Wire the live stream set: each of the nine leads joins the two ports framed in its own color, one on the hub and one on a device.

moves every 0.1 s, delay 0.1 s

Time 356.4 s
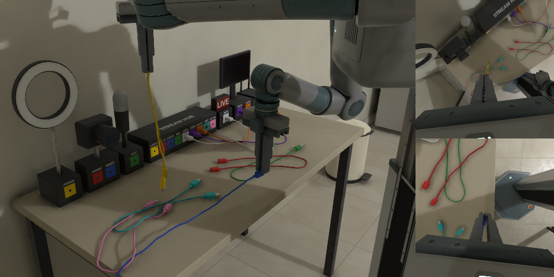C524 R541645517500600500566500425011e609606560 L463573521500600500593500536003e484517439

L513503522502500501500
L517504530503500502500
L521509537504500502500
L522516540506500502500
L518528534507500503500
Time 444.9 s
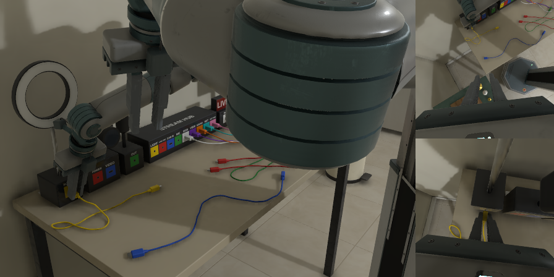C524 R408658507471593524564500577013e497568533 L475568415485594531589500545028e518517318

R500500502500500500500
hold
hold
hold
hold
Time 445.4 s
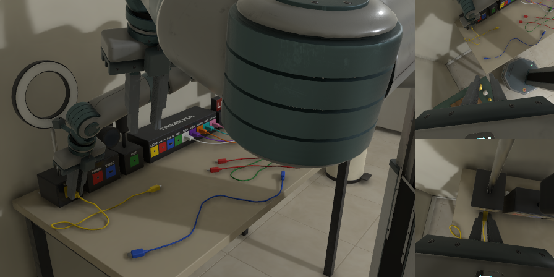C524 R408658507472593523564500577013e497568533 L475568416485594531590500544028e518517319

hold
R502500501
R505499498
R512498493
R520496486
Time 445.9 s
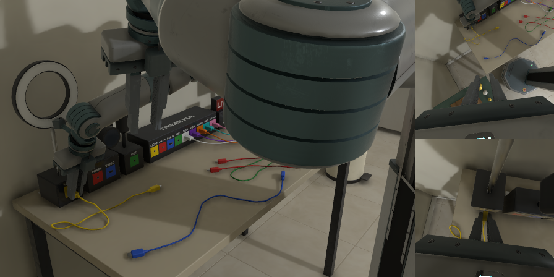C524 R408658507471593524564500577013e497568533 L475569416485594531590500545028e518518318

R532489477500500500500
R544483467
R546484465501500501500e508509506
R548497462501500501500e509513497
R545515464e511517489
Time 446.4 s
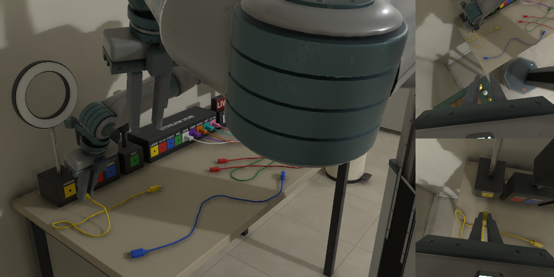C524 R420654498470592524564501577013e500571539 L476568416485594531590500545028e519517318

R537526470
R525530481
R515527490
R507518496
R503509500500500501510
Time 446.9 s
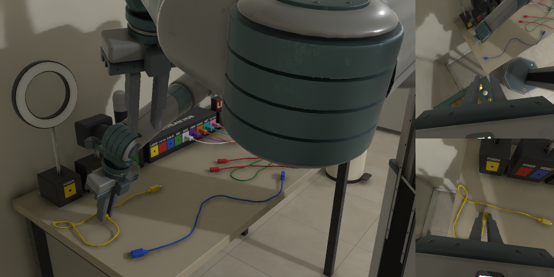C524 R433663486470592525564500577013e505578534 L475568416485594531590500545028e518517318

hold
hold
hold
R502502502
R502497502
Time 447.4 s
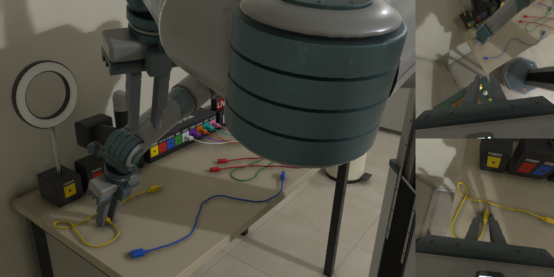C524 R434665486469592525564500577023e506579533 L475568416485594531590500545028e518517318

R502490502500500500505
R502481502
R501474501
R501473501
R501477501
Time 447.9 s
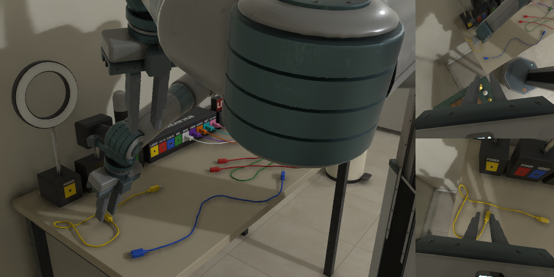C524 R434659486469592525564500577028e505578535 L475568416485594531590500545028e518517318

R500484501e494492502
R501492501
hold
hold
hold
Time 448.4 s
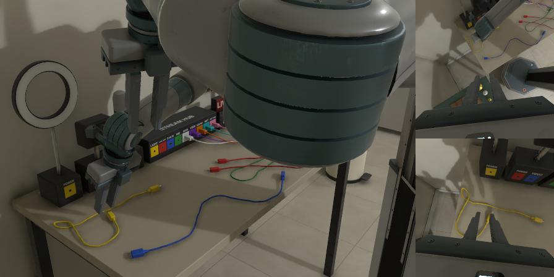C524 R434654486469592526564500577028e504576537 L475568416485594531590500545028e518517318

R503500504500507499500
R505502506499514499500
R507506509499521499500
R508509510499524499500
R507513509500521500500
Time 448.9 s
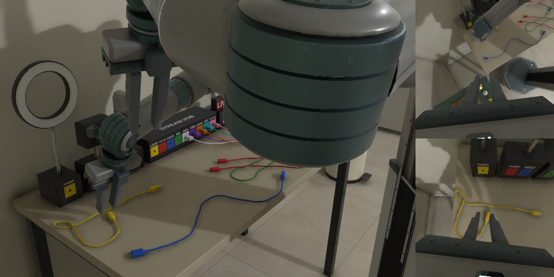C524 R435656488474592529576500566028e504577535 L475568416485594531590500545028e518517318

R506515507500516500500
R504516504
R502515503
R501513502
R501509501
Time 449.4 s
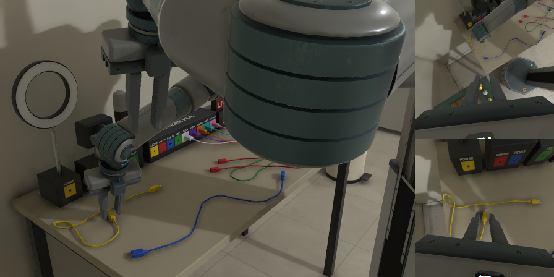C524 R437662490480592533586500551028e506580529 L475568416485594531590500545028e518517318

R501505500
R501502500500500500472
hold
hold
hold
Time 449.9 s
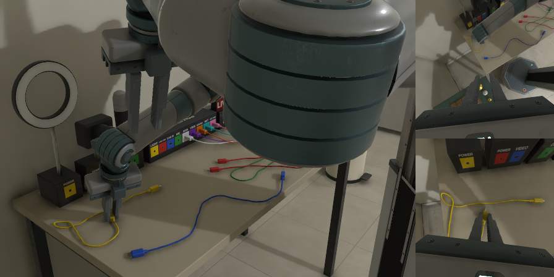C524 R437664490481592534586499551013e506580528 L475568416485594531590500545028e518517318

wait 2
R501489501e495495504
R499477502e493491509
R491463506500496500500e488484516
R481457512500491500500
R462464523500483501500
R448478530500477501500
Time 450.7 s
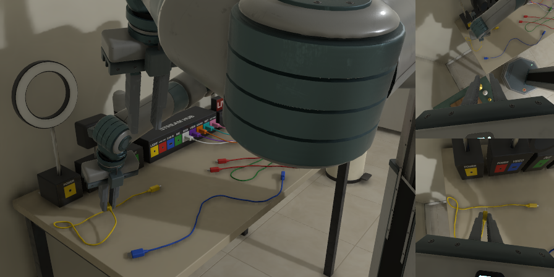C524 R434655491479592533584500555013e503576533 L475568416485594531590500545028e518517318

R444496534500477501500
R450509530500482501500
R465516523500489501500
R478517516
R490512509
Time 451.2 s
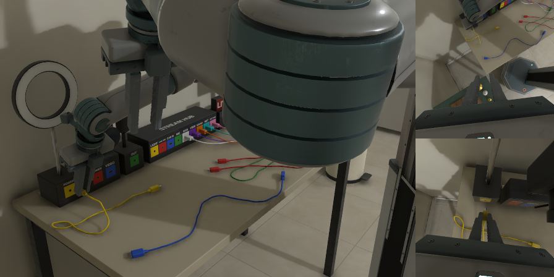C524 R414653503471592526566500575013e499569537 L475568416485594531590500545028e518517318

hold
hold
R501500501
hold
hold
R500499501
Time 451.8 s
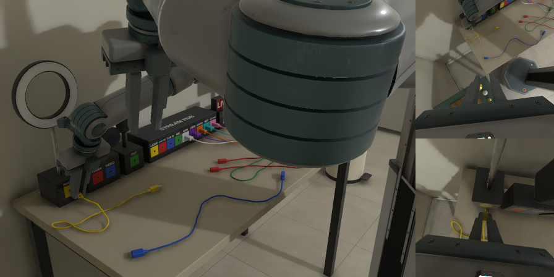C524 R411656505470592525565500576013e499570536 L475568416485594531590500545028e518517318

R498499502501499501500
R497499503
R496499504
R496499505500500500500
R496499505
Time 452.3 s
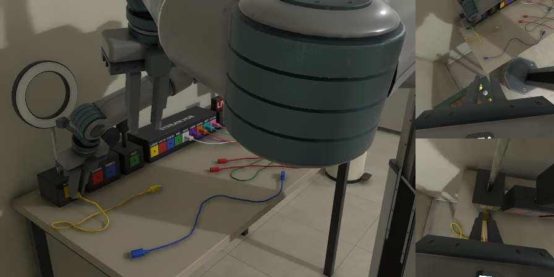C524 R409656506469591526564500577013e498569535 L475568416485594531590500545028e518517318

R496499505
R495498506
R494498508
R492499509
R491499510
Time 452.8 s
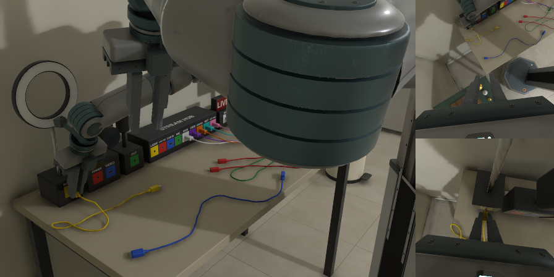C524 R409656507470592526564499577013e498568533 L475568416485594531590500545028e518517318

R491499509
R489499510
R489499510
R489499510
R487499512
